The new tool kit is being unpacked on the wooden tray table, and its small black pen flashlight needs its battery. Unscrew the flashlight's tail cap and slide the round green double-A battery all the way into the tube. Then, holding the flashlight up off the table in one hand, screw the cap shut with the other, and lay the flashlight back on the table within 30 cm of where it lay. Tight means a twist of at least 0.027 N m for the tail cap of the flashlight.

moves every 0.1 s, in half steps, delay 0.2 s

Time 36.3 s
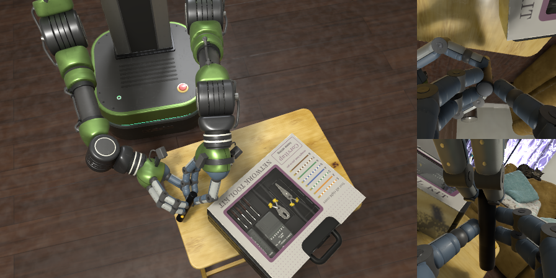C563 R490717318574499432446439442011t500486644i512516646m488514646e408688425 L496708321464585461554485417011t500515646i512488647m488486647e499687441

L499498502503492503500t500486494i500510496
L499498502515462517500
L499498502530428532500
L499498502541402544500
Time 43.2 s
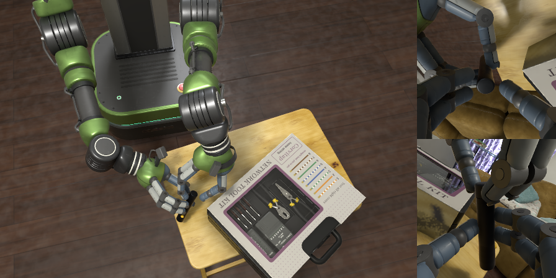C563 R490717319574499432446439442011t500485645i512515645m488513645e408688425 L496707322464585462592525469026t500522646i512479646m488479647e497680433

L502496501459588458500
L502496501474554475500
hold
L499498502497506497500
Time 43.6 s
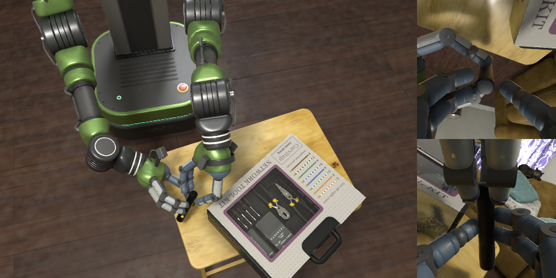C563 R490717319574499432446439442011t500485645i512515645m488513645e408688425 L496707322464585461559489420026t500522646i512479646m488479647e499687440

Lt500494500i500504501m500505500
hold
Lt500494500i500505500m500505500
Lt500494500i500506500m500505500
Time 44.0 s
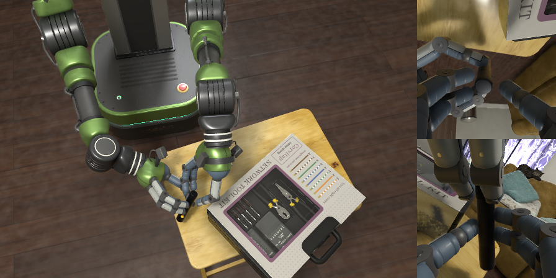C563 R490717318574499432446439442011t500485645i512515645m488513645e408688425 L496707322465585461555485418022t500520646i512481647m488481647e499687441

Lt500494500i500506500m500505500
Lt500494500i500506500m500505500
Lt500498499i500502499m500501499
Lt500493496i500506497m500505498
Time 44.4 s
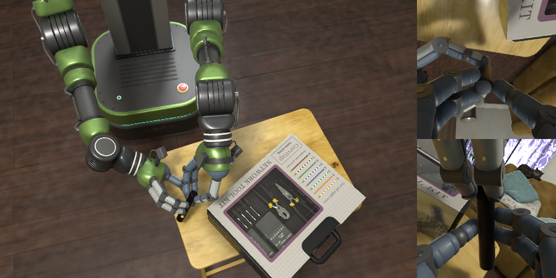C563 R490718319574499432446439442011t500485645i512515645m488513645e408688425 L496707322465585461555485418011t500514647i512486648m488486647e499687441

Lt500487493i500510495m500509496
Lt500484492i500513495m500512495
L499498502508480509500t500485493
L499498502523446526500t500486494
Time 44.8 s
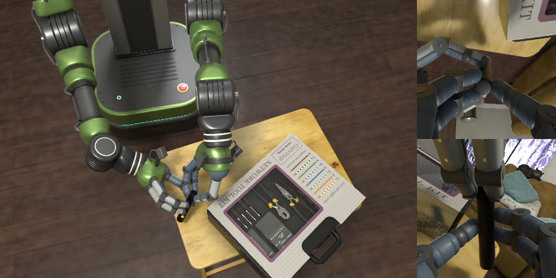C563 R490717319574499432446439442011t500485645i512515645m488513646e408688425 L496707322464585461555485418008t500512645i512487647m488487646e499687441

L499498502535414541500
L499498502544396547500
L501498503546390548500
R499498502 L501498503548388549500
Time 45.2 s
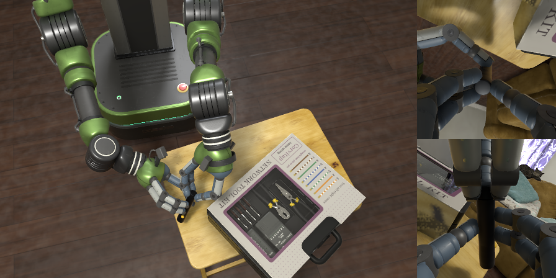C563 R490717319574499432446439442011t500485645i512515645m488513646e408688425 L496707322463585461584512447008t500512645i512487647m488487646e497683436

L499496504548388549500
L499496504548390549500
L499496504547390550500
L501496504547390550500
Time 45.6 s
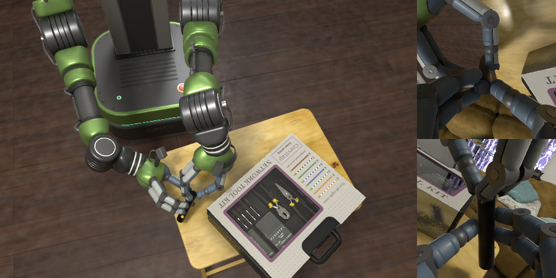C563 R490717318574499432446440442011t500485645i512515645m488513645e408688425 L496708322464585461588545515008t500512645i512487647m488487646e497671426

L499496504547390550500
L499496504549390551500
L499496504549390551500
L499496504548390553500
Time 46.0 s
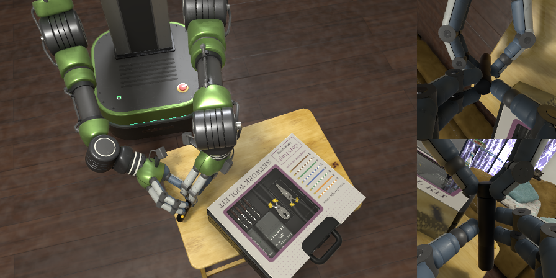C563 R490718318574499432446440442011t500485645i512515646m488513645e408688425 L496708322465585460541552575008t500512645i512487647m488487646e501657417

L498494506546388552500
L496494505546388552500
L496494505546388552500
L497494503546390552500
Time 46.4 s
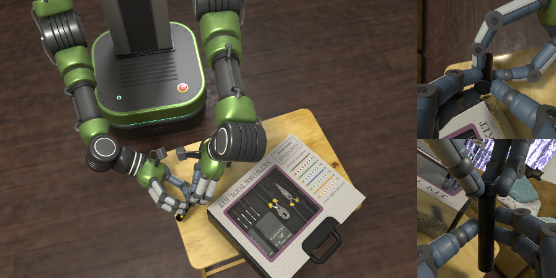C563 R490718318574499432446440442011t500485645i512515646m488513645e408688425 L496708322465585461470529591008t500512645i512487647m488487646e507645413

L499496504544388554500
L499496504544388554500
L499496504544388554500
L497494501544388554500
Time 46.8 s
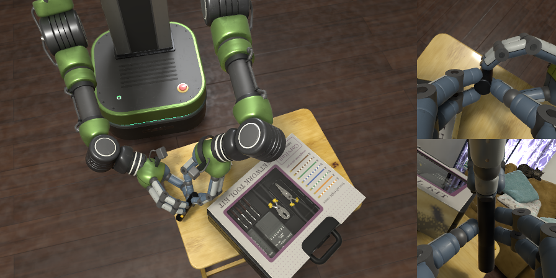C563 R490718318574499432446440442011t500485645i512515646m488513645e408688425 L496707322466586461416491553008t500512645i512487647m488487646e511657419

L499496502544388554500
L500496500544388554500
L500496500544388554500
L500496500544388554500
